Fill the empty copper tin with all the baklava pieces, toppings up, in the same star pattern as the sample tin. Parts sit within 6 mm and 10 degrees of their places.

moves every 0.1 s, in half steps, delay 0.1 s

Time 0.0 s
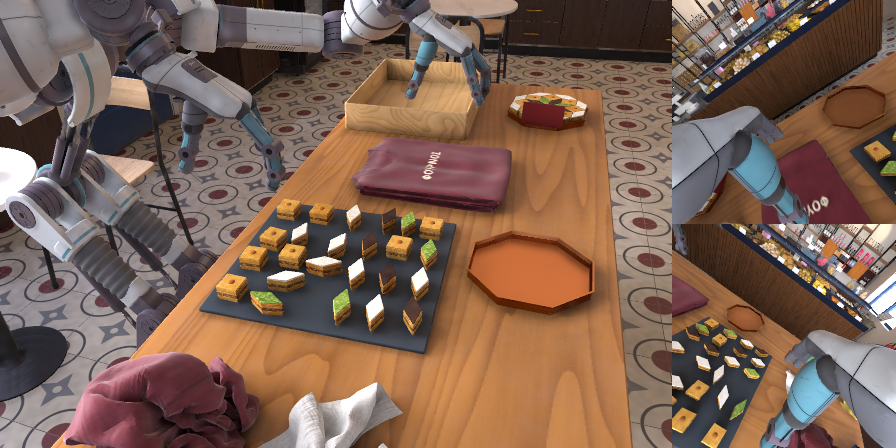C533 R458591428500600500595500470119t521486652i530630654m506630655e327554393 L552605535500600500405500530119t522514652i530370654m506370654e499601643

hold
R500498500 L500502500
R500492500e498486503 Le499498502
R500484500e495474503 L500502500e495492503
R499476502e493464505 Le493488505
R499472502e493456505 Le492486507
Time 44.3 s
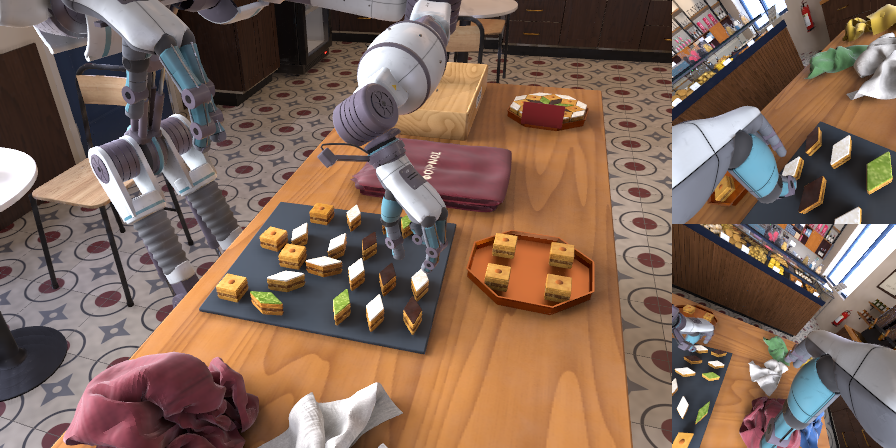C533 R448562407500600500580500439119t521486652i530630654m506630655e311508426 L525643445500600500426500567021t522471653i523413655m508446592e548567567

L391500508499518502500e490506474
L391500508499516502500e488508470
L391502508502516501500e485508465
L391502508502518501500e482510462
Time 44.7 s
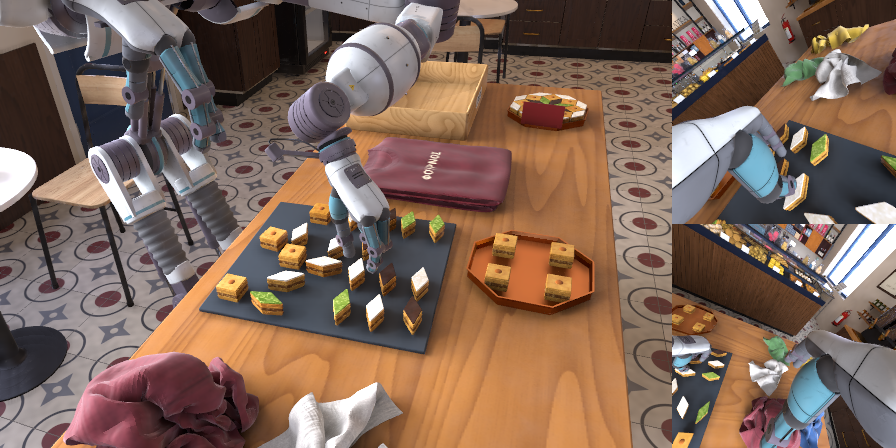C533 R448562407500600500580500439119t521486652i530630654m506630655e311508426 L503643446500600500434500575021t522471653i523413655m508446592e546569562

L394504507500518500500e482512462
L401510508500518500500e480514464
L415512507502516501500e482514468
L437510506500514503500e486510476
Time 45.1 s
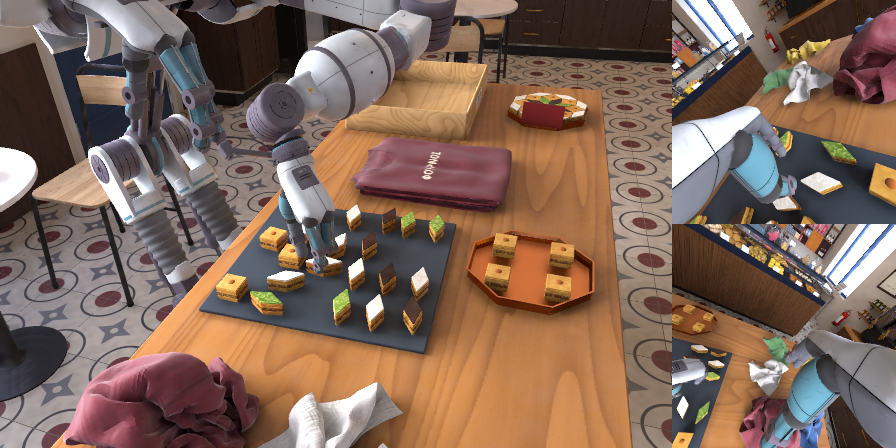C533 R448563407500600500580500439119t521486652i530630654m506630655e311508426 L481645448501600500444500583021t522471653i523413655m508446592e543571554

L459510503500508503500
L479504501500504500500
L490500500500502500500
hold
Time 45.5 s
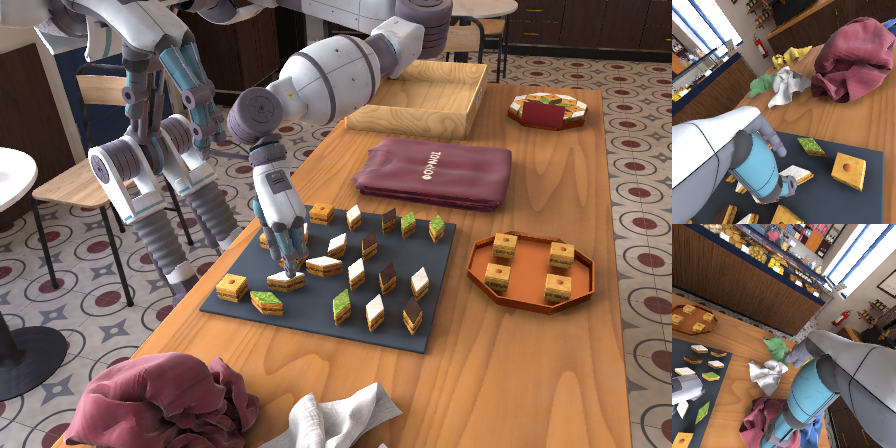C533 R448562407500600500580500439119t521486652i530630654m506630655e311508426 L472646448500600500450500586021t522471653i523413655m508446592e540573550

hold
hold
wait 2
L502506504
L502514507
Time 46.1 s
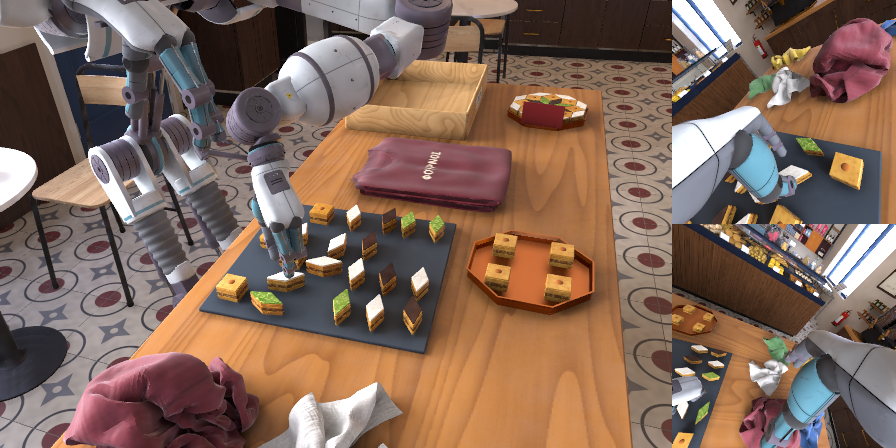C533 R448562407500600500580500439119t521486652i530630654m506630655e311508426 L471647448500600500450500587021t522471653i523413655m508446592e540573550

L501524506
L500528503
L500532500
L500532500t500499500i500502500e496514502
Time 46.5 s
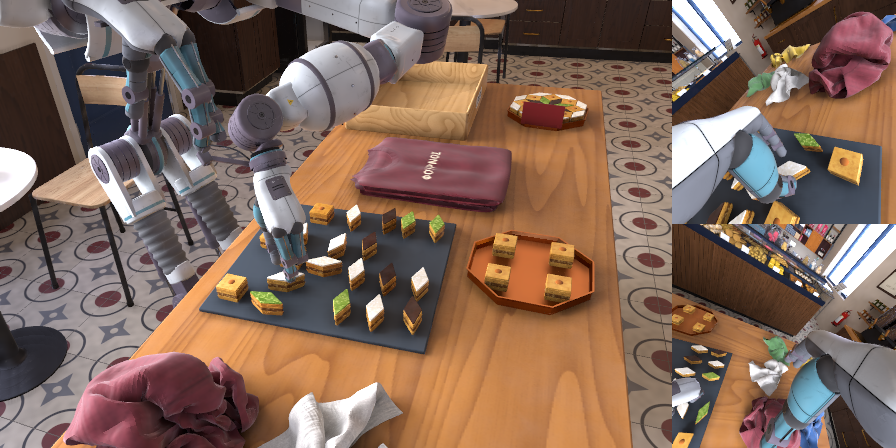C533 R448562407500600500580500439119t521486652i530630654m506630655e311508426 L472650449500600500450500587021t522471653i523413655m508446592e540576551

L500524500t500495500i500505500
L501512498i500505500
Li500505500
Lt500497500i501505500
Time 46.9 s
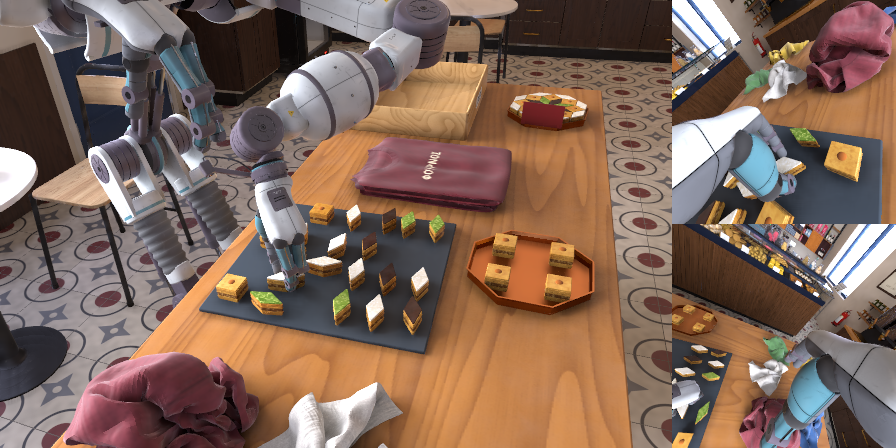C533 R448562407500600500580500439119t521486652i530630654m506630655e311507426 L472655449500600500450499587016t522468653i523417655m508446592e539578551

Lt500497500i501505500
L500498500t500497500i500503500
L500486500t500498499i500503499
L500470500t500495499i500506498m500500497
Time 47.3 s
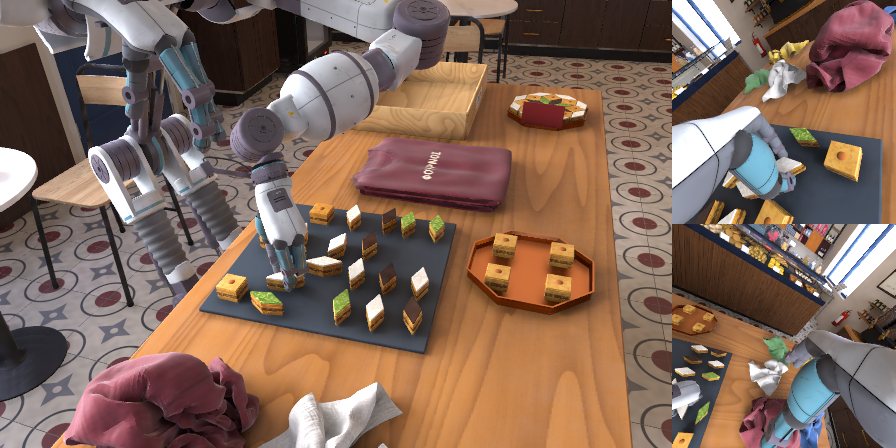C533 R448562407500600500580500439119t521486652i530630654m506630655e311508426 L472655449500600500450500587012t522466653i524420655m508446592e539578551

L500452500m500500496e508470499
L504446501t500494499i501506499e510464500
L524458502500492500500m500500496e511472509
L550478502500484500500m500500496e512486520
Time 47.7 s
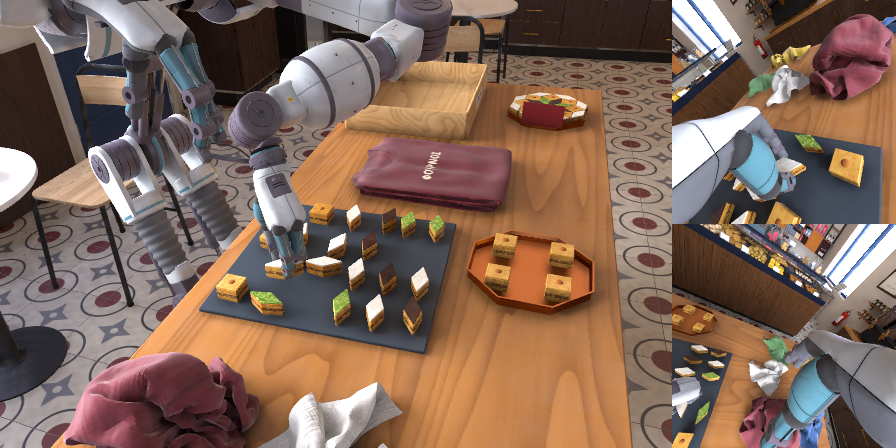C533 R448562407500600500580500439119t521486652i530630654m506630655e311508426 L472647449500600500450500587012t521466653i523421655m508446589e541573551

L579490504500474500500t501494499e516492531
L596492505500470500500m500500496e518492535
L606492505500466500500e518492538
L612494505500466500500m500500497e517492537
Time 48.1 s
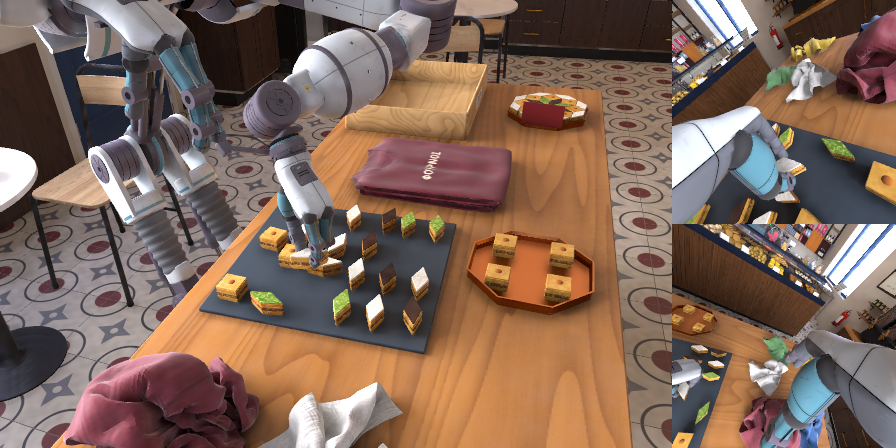C533 R448562407500600500580500439119t521486652i530630654m506630655e311508426 L486644450500600500437500578012t521466653i524421655m508446585e544571557

L613496506501466498500m500499497e515494535
L615498507501466498500e513496531
L613498506501466498500e512496527
L614500504500466500500e508496525
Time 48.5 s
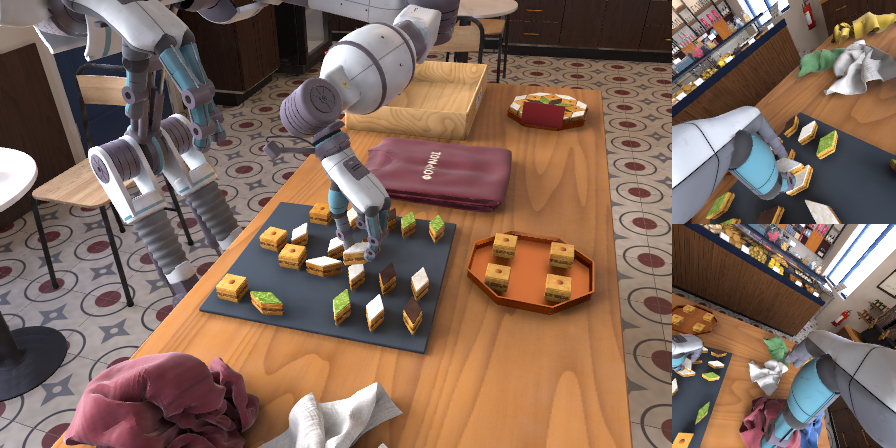C533 R448562407500600500580500439119t521486652i530630654m506630655e311508426 L506643451500600500422500563012t522466653i524421655m508445581e547570565

L613500503500466500500e507496521
L613500506500466497500e505498517
L612502508500466497500e506500512
L613500506501466498500e504498508
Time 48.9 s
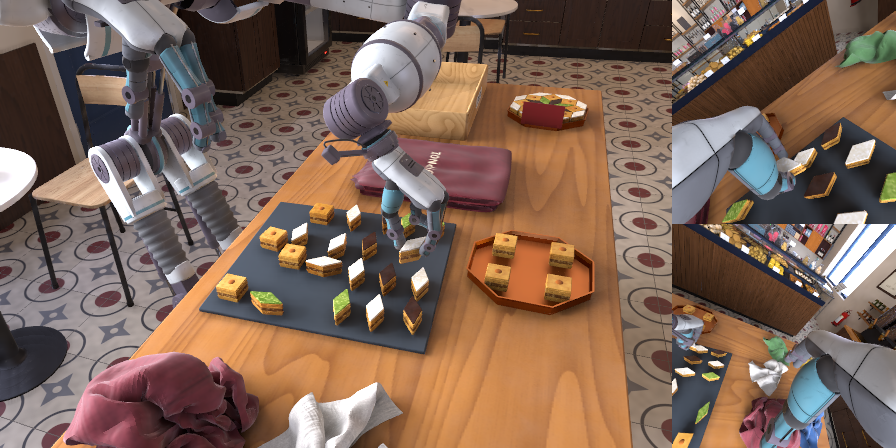C533 R448562407500600500580500439119t521486652i530630654m506630655e311507426 L532642453499600500408499540012t522466653i524421655m508445580e549569569

L612500505500466500500e502498504
L613500503500468497500e498498499
L613504506500468497500e498500493
L613502506501466498500e496502489
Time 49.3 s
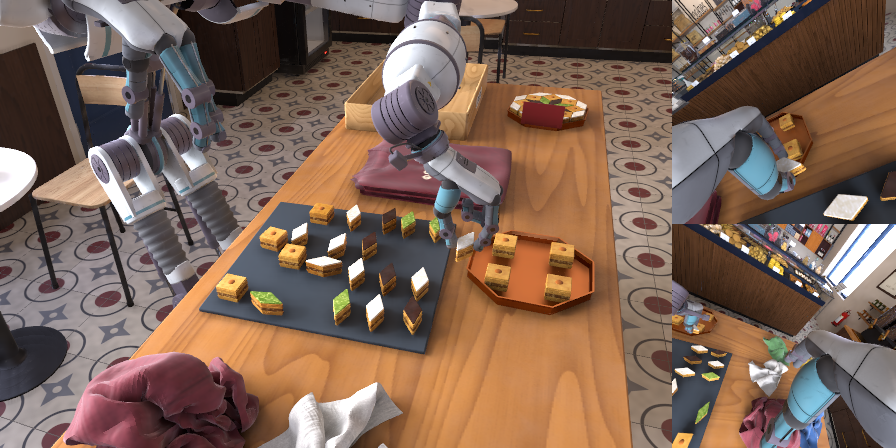C533 R448562407500600500580500439119t521486652i530630654m506630655e311508426 L552642454499600500402499520012t522466653i524421655m508445580e549569570

L613502506500466500500e494502482
L612504505501466498500e492502475
L612506505500466497500e489502468
L609510505500466497500e484506462
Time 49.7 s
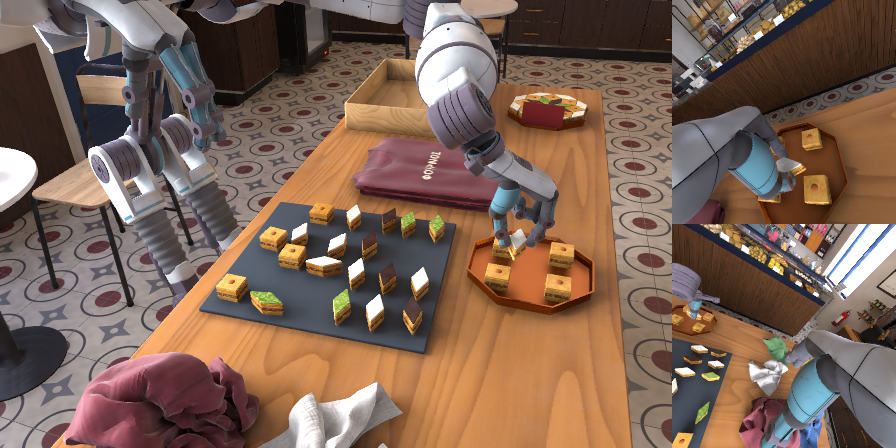C533 R448562407500600500580500439119t521486652i530630654m506630655e311507426 L578642455499600500400499493012t522466653i524421655m508445580e548569567

L604508504500466497500e481504454
L596512505501468498500
L572512503501474498500
L550506502500480497500
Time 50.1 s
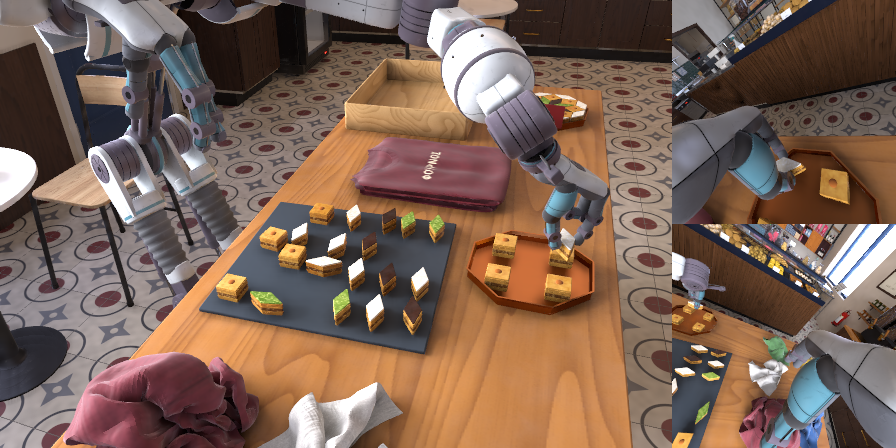C533 R448562407500600500580500439119t521486652i530630654m506630655e311507426 L600644457499600500405499469012t522466653i524421655m508445580e544571558

L528504500500488497500
L516502500500494497500
hold
hold
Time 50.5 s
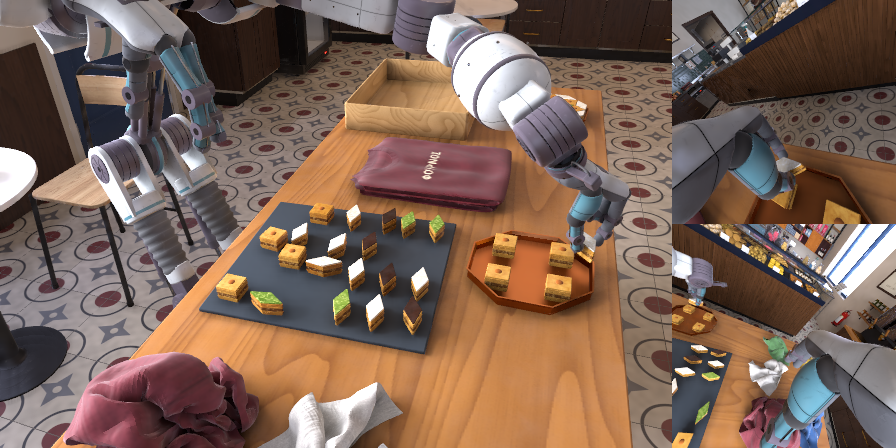C533 R448562407500600500580500439119t521486652i530630654m506630655e311508426 L607645457499600500408499460012t522465653i524421655m508445580e541572552

L500500500
hold
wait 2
L499504502500496500500
L498510503500494500500
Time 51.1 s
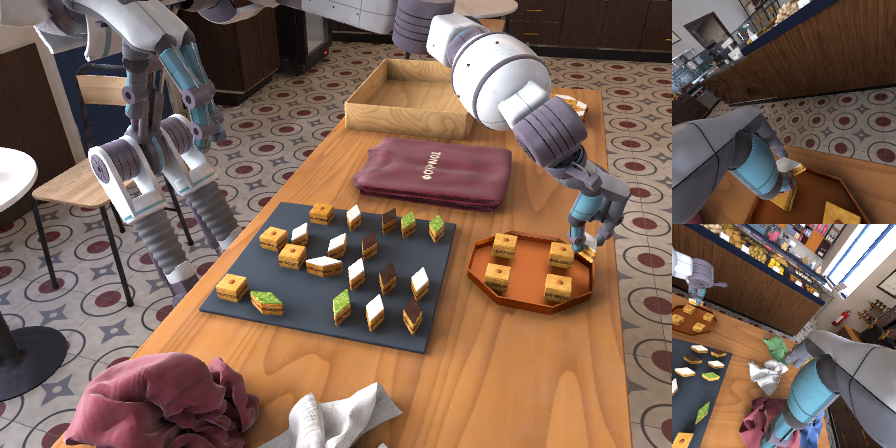C533 R448562407500600500580500439119t521486652i530630654m506630655e311508426 L608645457500600500408500460012t522465653i524421655m508445580e541572552

L499518502t502494499
L500522500
L500526500
L499528502t501495499i500504499
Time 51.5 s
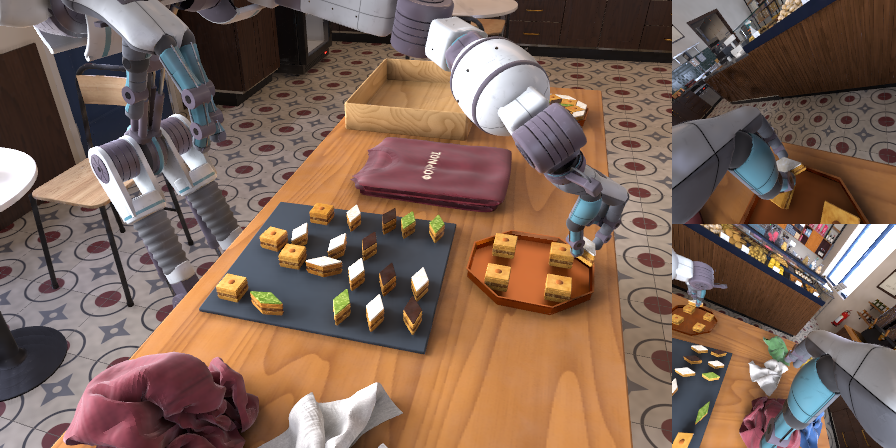C533 R448562407500600500580500439119t521486652i530630654m506630655e311508426 L607648457500600500410500457012t522465653i524421655m508445580e540573551

L499524502t500498500i500501500
L500516500t499500500i500499500
Lt499501500
L500502500t500501500i500499500
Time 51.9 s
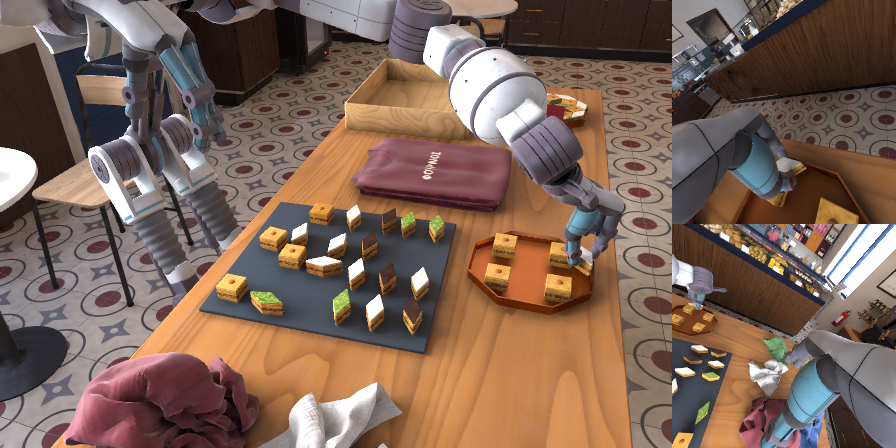C533 R448562407500600500580500439119t521486652i530630654m506630655e311508426 L607653457500600500410500457013t522466654i523420655m508445580e539576550

Lt500501500
Lt501503500i500497500
Lt500504500i499496500
hold
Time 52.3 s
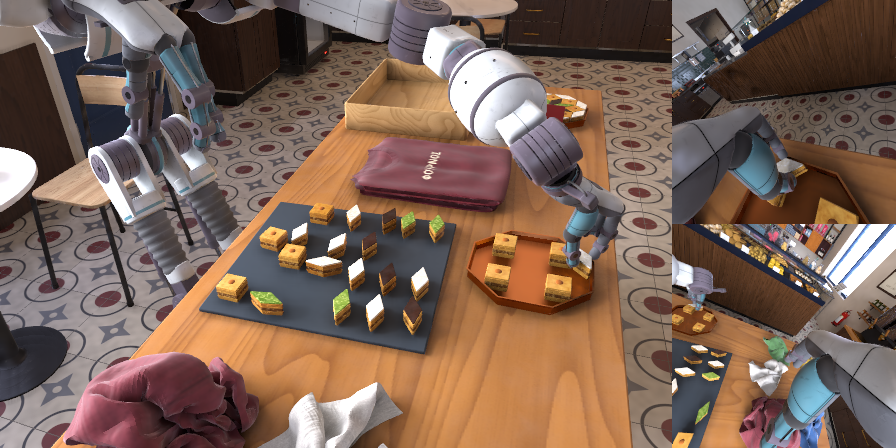C533 R448562407500600500580500439119t521486652i530630654m506630655e311508426 L607653457500600500410500457016t522468654i523419655m508445580e539576550

L500498500t499501500i499497500m500501505
L500494500t500499500m500501507
L500484500m500500505
L500472500t500499500i500501500m500500503e507480503
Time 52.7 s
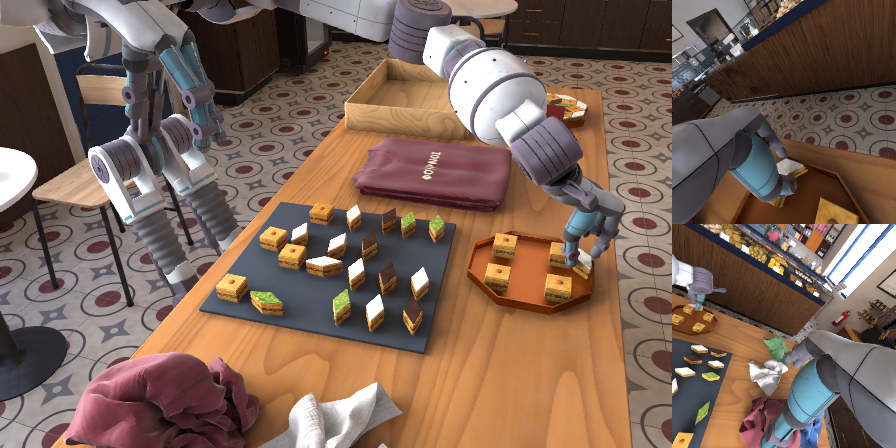C533 R448562407500600500580500439119t521486652i530630654m506630655e311508426 L607653457500600500410500457020t522470654i522414655m508446584e539576550

L488466496500504500500t500501500i500499500m500500503
L468472489500512500500
L440482483500520500500m500500503
L419484473500528500500m500500503
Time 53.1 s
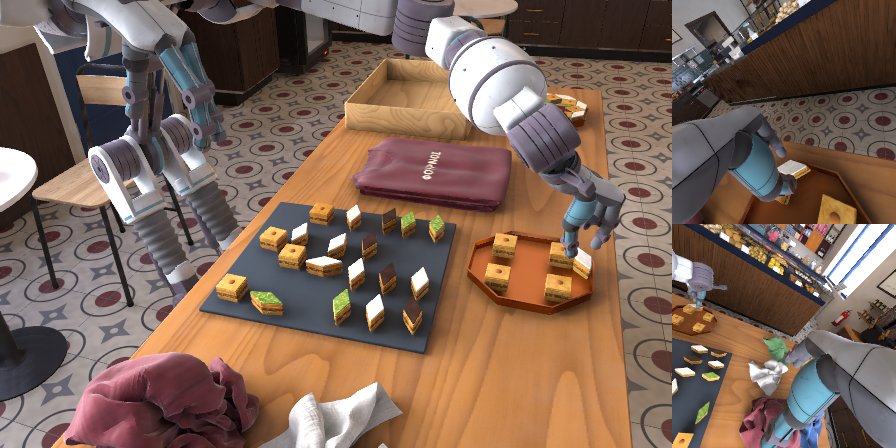C533 R448562407500600500580500439119t521486652i530630654m506630655e311508426 L606648456500600500409500459020t522470654i522414655m509446588e541573553

L405484468500532500500e513488526
L397488466499534502500m500500503e511488519
L392490465499534502500e507492513
L391494467499534502500e503498505
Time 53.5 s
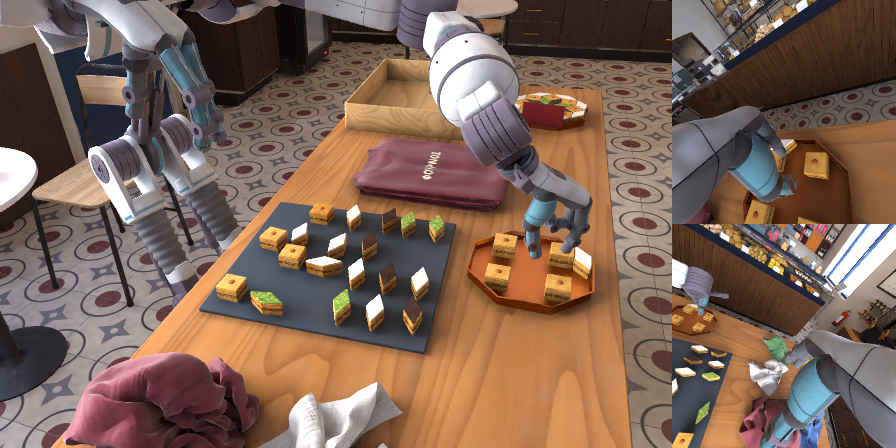C533 R448562407500600500580500439119t521486652i530630654m506630655e311508426 L586644450501600500402501481021t522471654i522413655m509446591e544571558

L391496464500534503500e500498497
L391496464500534503500e496498492
L391498464500534503500e494502488
L389498465500532500500e494500485
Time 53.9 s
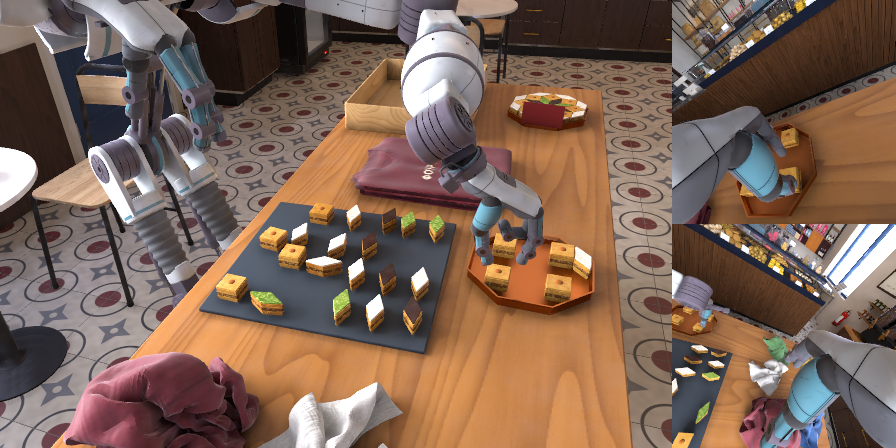C533 R448562407500600500580500439119t521486652i530630654m506630655e311508426 L564644443500600500400500505021t522471654i522413655m509446593e544570558

L391500467500532500500e492502481
L389500465499534502500e489502478
L392498465499534502500e487500474
L391504467500534503500e486504473
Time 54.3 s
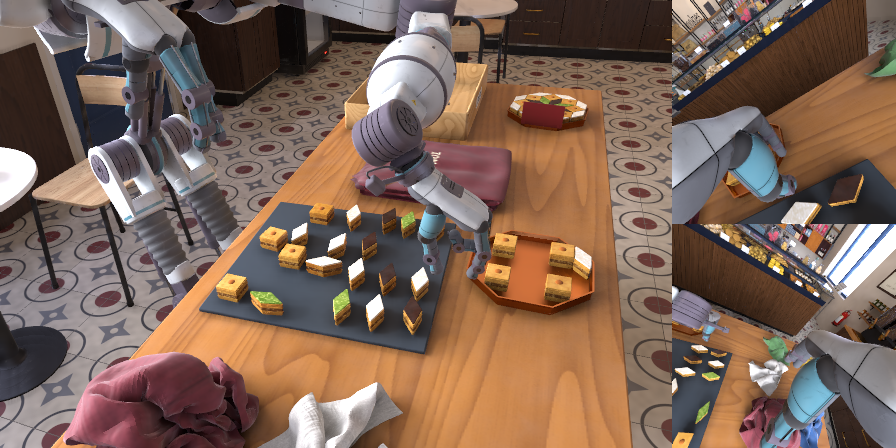C533 R448562407500600500580500439119t521486652i530630654m506630655e311508426 L544644437501600500403501525021t522471654i522413655m509446593e543570554

L395508468502534501500e484506469
L401508467499534502500e484506472
L417510472499530502500e486506479
L440512483499524502500e490506484
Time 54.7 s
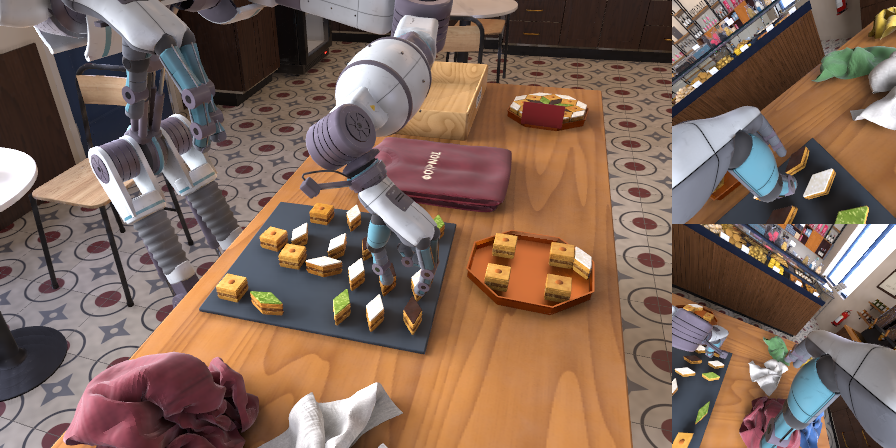C533 R448562407500600500580500439119t521486652i530630654m506630655e311508426 L520645429500600500414500550021t522471654i522413655m509446593e539571548

L463510488500516500500
L479506494
L493502497499502502500
L498500499
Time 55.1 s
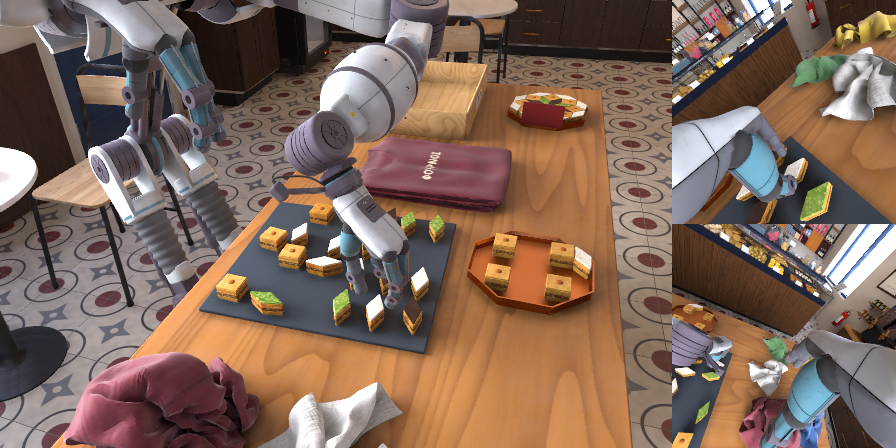C533 R448562407500600500580500439119t521486652i530630654m506630655e311508426 L511647426500600500420500561021t522471654i522413655m509446593e537572545

hold
hold
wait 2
L499514502501504498500t500499500i500502500
L500528503503506500500
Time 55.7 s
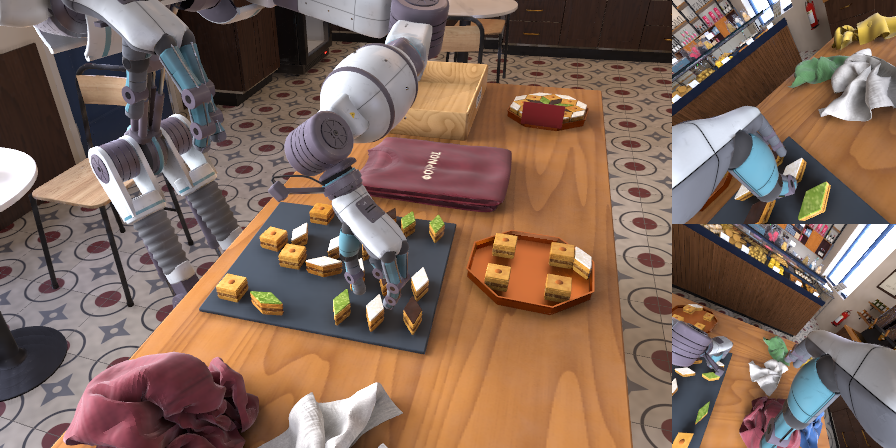C533 R448562407500600500580500439119t521486652i530630654m506630655e311508426 L511647426500600499420500561021t522471654i522413655m509446593e538572545

L499538502
L500534500t499498500i500504500
L497526500t500494500i501507500
L499516502i501508500
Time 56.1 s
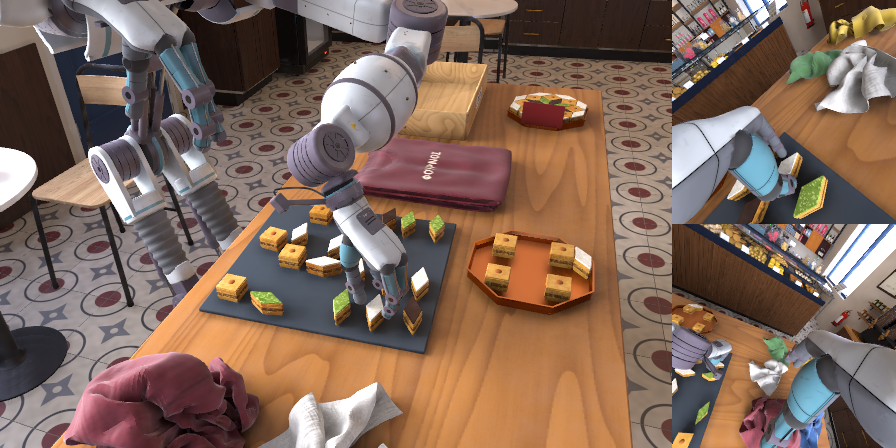C533 R448562407500600500580500439119t521486652i530630654m506630655e311508426 L511652426500600501422500563019t522470653i523414655m509446593e537576545

Lt500495500i501508500
L502502501t500499499i501504499
Lt500495499i501507498m500500498
L500500500t500493498i501507497m500501496e501492498
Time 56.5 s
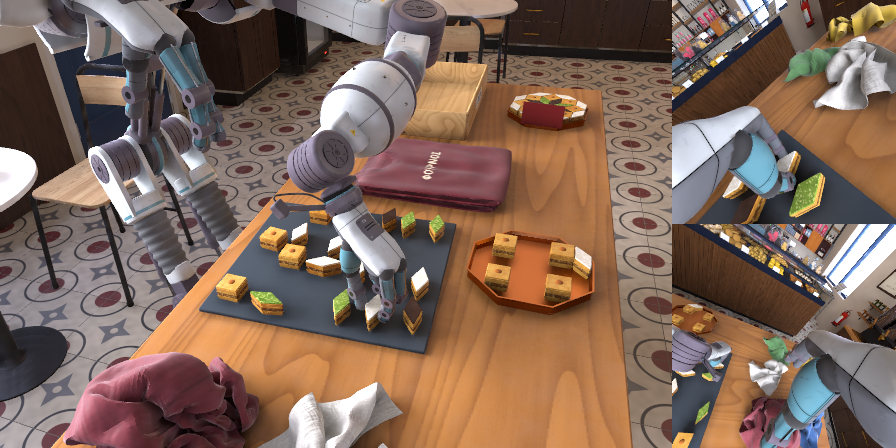C533 R448562407500600500580500439119t521486652i530630654m506630655e311508426 L510655426500600501422500563012t522466654i523420656m509446593e536577546

L500486500t500492498
L500470500i501507498m500500496
L500452500t501493499m500500496
L503446502e509468505
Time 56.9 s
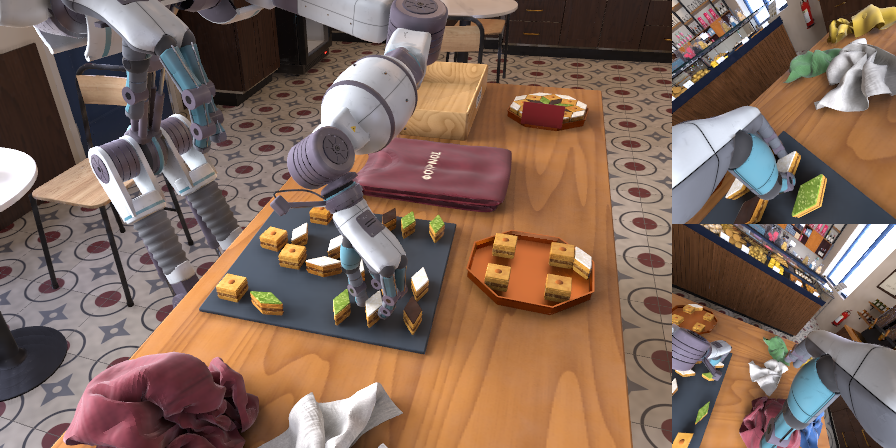C533 R448562407500600500580500439119t521486652i530630654m506630655e311508426 L511652426500600500422500563011t521466653i524421655m509447589e537575546

L517456514500504500500m500500496e519470521
L537472527500510500500e529476541
L555490547500514500500m500500497e537486566
L570486553500516500500m500499497e540480581
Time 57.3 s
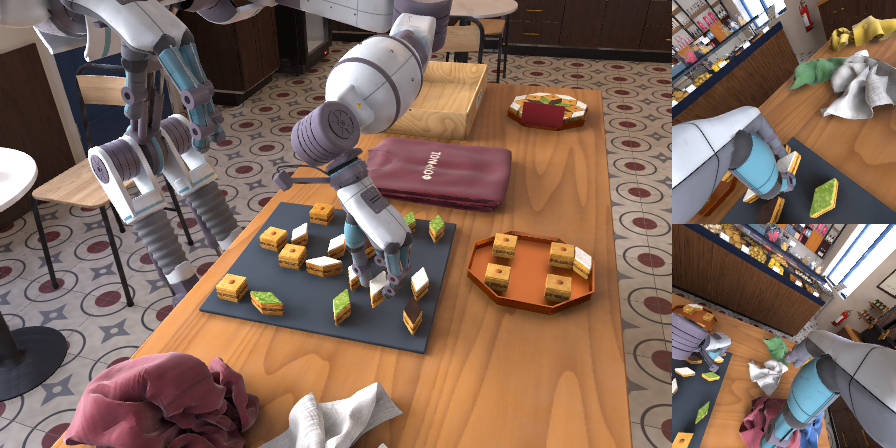C533 R448563407500600500580500439119t521486652i530630654m506630655e311508426 L513644429500600501424500565011t521466654i524422655m509446584e541570550

L577492564500518500500e542482592
L580496567500520500500e538484597
L582500568502518501500e534486599
L583500566502518501500e529486595
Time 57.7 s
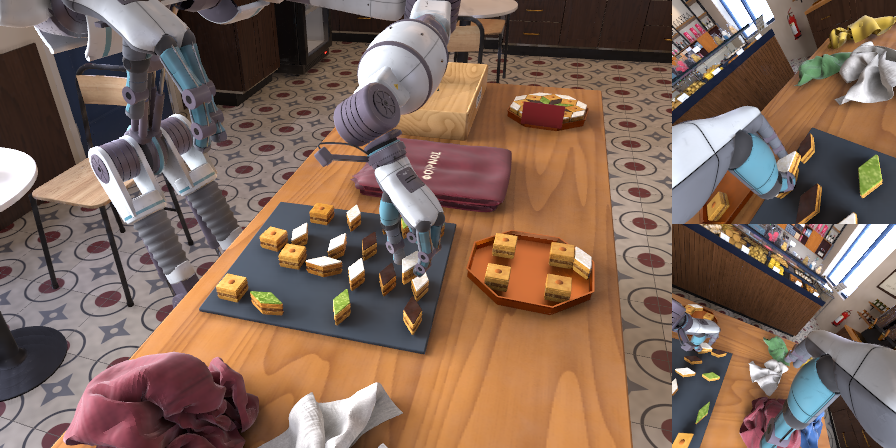C533 R448563407501600500580500439119t521486652i530630654m506630655e311508426 L528642441501600500433500574012t521466654i524422655m509445581e549566568

L582504568502518501500e525488594
L583502566500518500500e519486592
L583500566500518500500e514482588
L580506567500518500500e511486583
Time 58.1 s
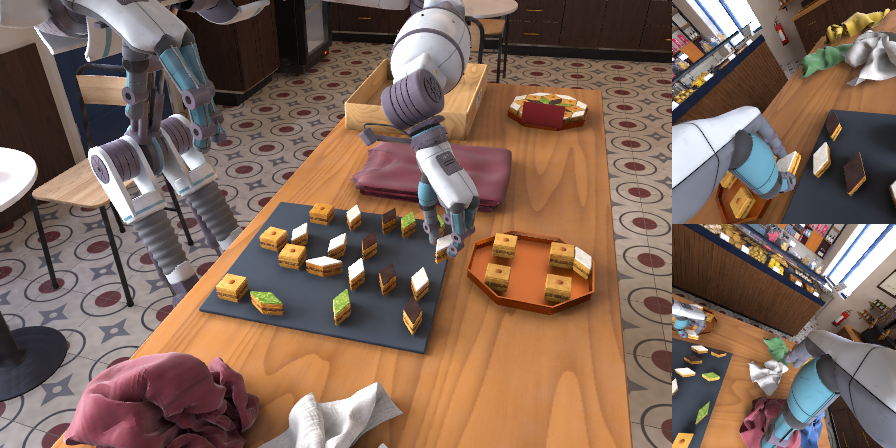C533 R448562407501600500580500439119t521486652i530630654m506630655e311508426 L545642455500600500443500582012t521466654i524422655m509445581e554563586

L575512563502518501500e508490576
L570512556502518501500e504490565
L553512545500516500500e502492548
L537508530500512500500
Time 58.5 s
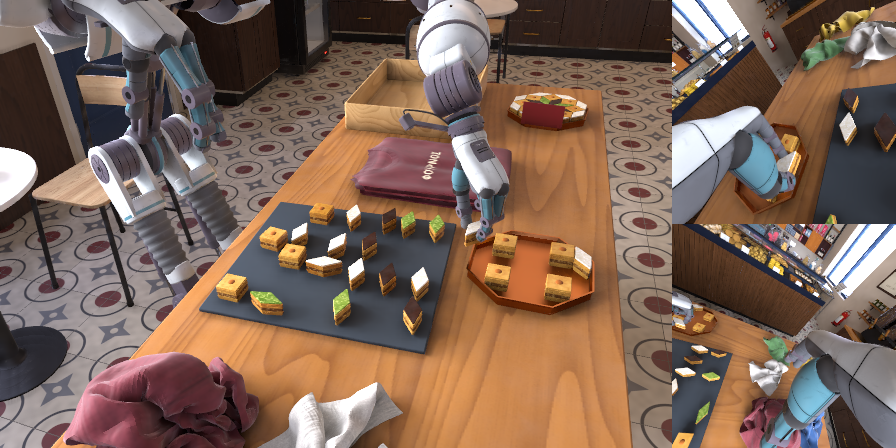C533 R448562407501600500580500439119t521486652i530630654m506630655e311508426 L560644468500600501454499589012t521466654i524422655m509445581e555561602

L519508518
L509504507
L503502502
hold
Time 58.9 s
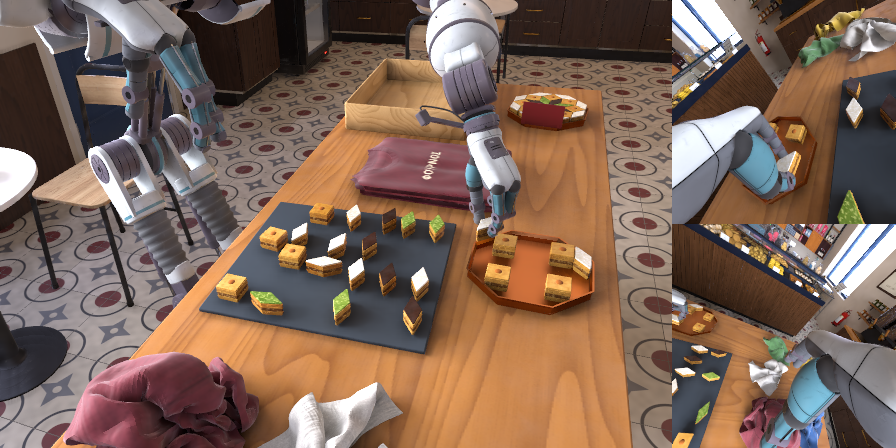C533 R448562407500600500580500439119t521486652i530630654m506630655e311508426 L565645472500600500459500591012t521466654i524422655m509445581e555560606

Lt502493499i500506499m500499499
hold
hold
L498500499500502500500
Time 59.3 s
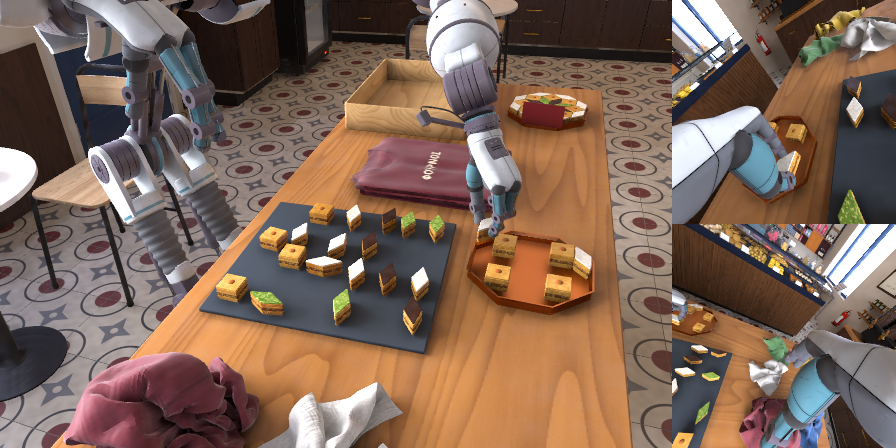C533 R448562407500600500580500439119t521486652i530630654m506630655e311508426 L566645473500600500459500591012t522466654i523421655m509445581e555560606

hold
hold
L498506499
L498512499
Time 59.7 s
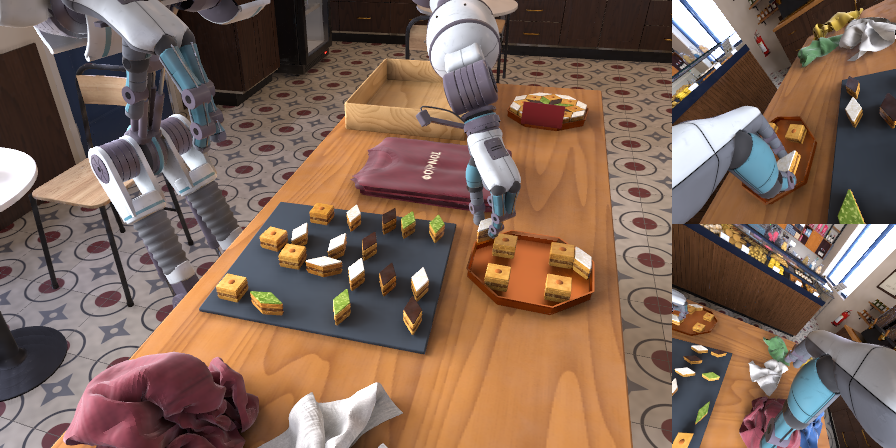C533 R448562407500600500580500439119t521486652i530630654m506630655e311508426 L565645472500600500459500591012t522465654i523421655m509444580e555560606

L497520500
L500522500
L500526500
L500526500t501495499i501506499
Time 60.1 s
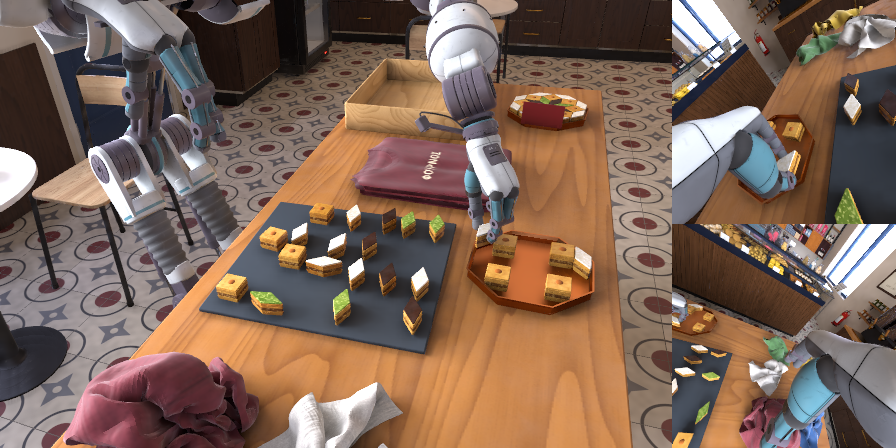C533 R448562407500600500580500439119t521486652i530630654m506630655e311508426 L565649472500600500459500591012t522465654i523421655m509444580e555562606

L499522502t500498500i500502500
L500516500t500501500i500499500
hold
Lt500501500i500499500
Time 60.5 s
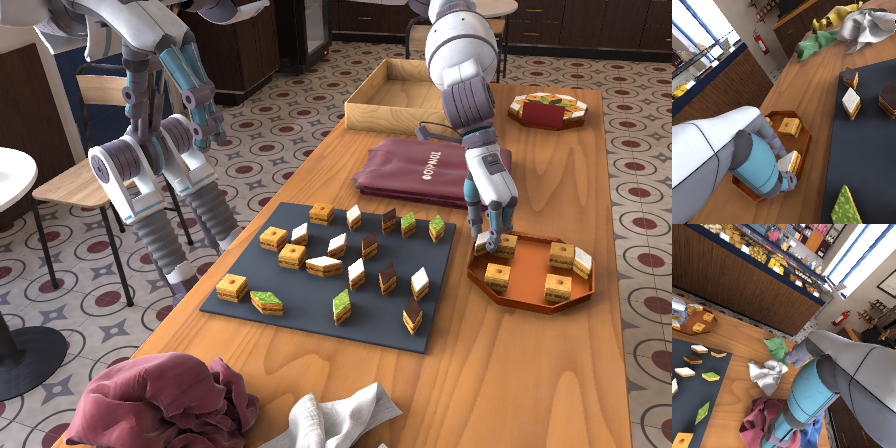C533 R448562407500600500580500439119t521486652i530630654m506630655e311508426 L565653472500600500459500591013t522466654i523420656m509444580e555565605

L500500500t500501500i500499500
Lt500503500i499497500
Lt500505499i499494499m500500502
Lt499503499i499496499m500499505
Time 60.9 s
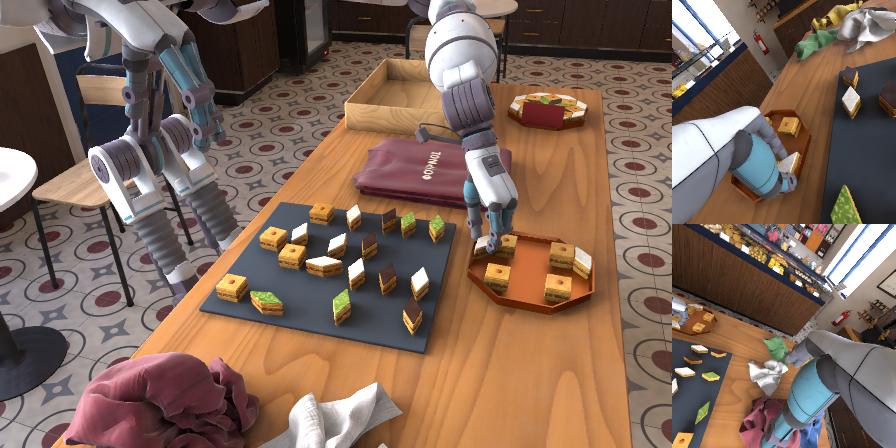C533 R448562407500600500580500439119t521486652i530630654m506630655e311508426 L565654472500600500459500591016t522468654i523418656m509444580e555565605

Lt500500499i500498499m500501508
L500496500t499499500m500500506
L500488500m500500503e500490503
L500476500m500500503e502482504
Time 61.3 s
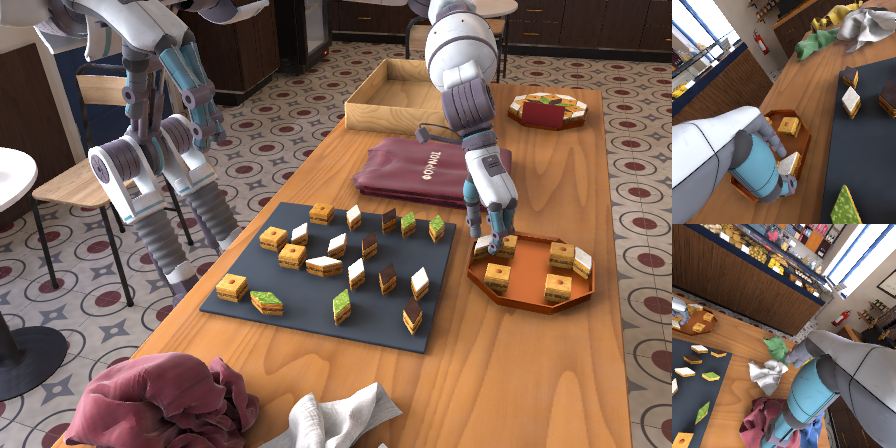C533 R448562407500600500580500439119t521486652i530630654m506630655e311508426 L565653472500600500459500591020t522470653i523414655m509445587e555565605

L494468501499498502500t500501500i500499500m500500503e502480507
L473472502499496502500
L453474501498494499500m500500502
L428480501500494500500m500500502
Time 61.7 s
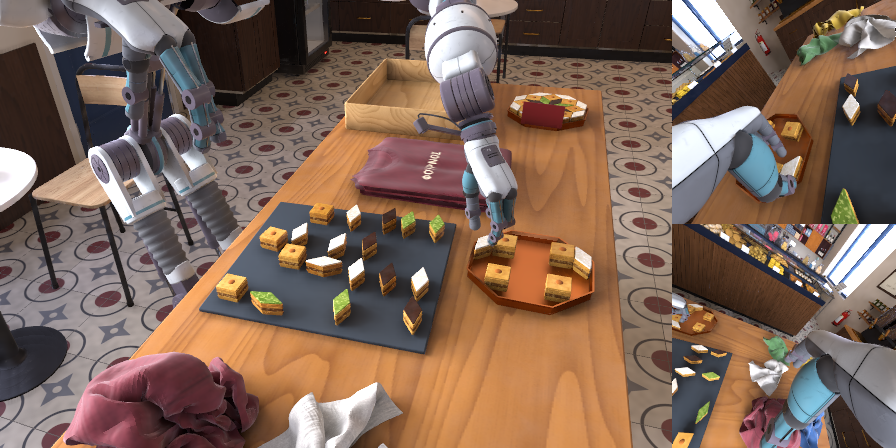C533 R448562407500600500580500439119t521486652i530630654m506630655e311508426 L563648472500600500458500591021t521470653i523414655m509445590e555562606

L413482502500492500500e500502497
L403486502500492500500m500501501e500504490
L398490503500490500500e500510484
L395494503500490500500e498516478
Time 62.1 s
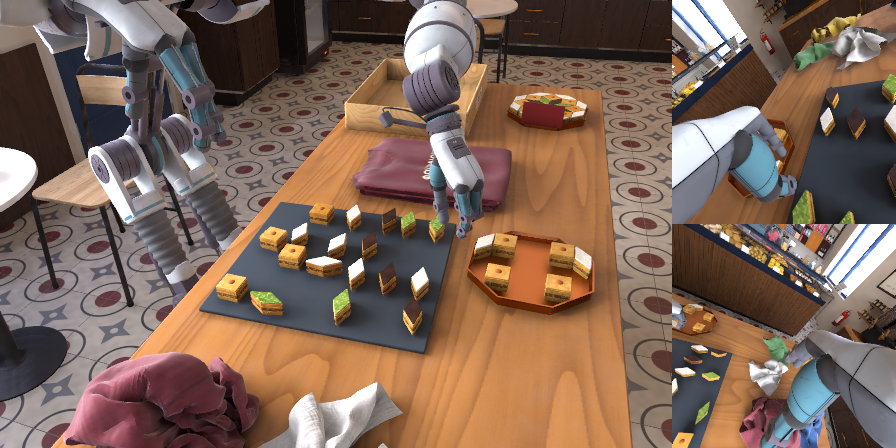C533 R448562407500600500580500439119t521486652i530630654m506630655e311508426 L547645473500600499453501588021t521471653i523413655m509445592e555563606

L396494502500490500500e497516472
L398498503500492500500e496516466
L395500503499492502500e496520461
L395498503499492502500e493522454
